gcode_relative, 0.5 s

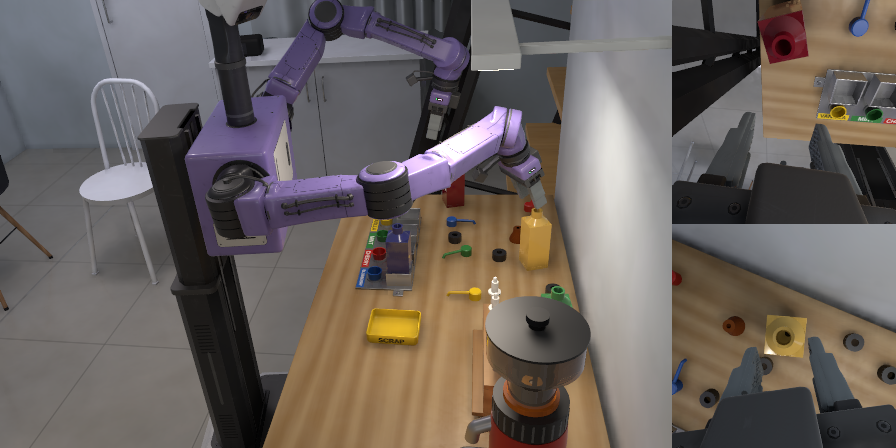R 687 -13 193, 37 18 -91, 43 -90 0, 46. L 496 321 232, -21 6 -98, -25 -97 0, 54. Base. Camera 370 -1279 905, -9 86 -51, 99 5 -10

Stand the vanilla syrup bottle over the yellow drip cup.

T1 G91 G1 X4.3 Y2.9 Z-8.2
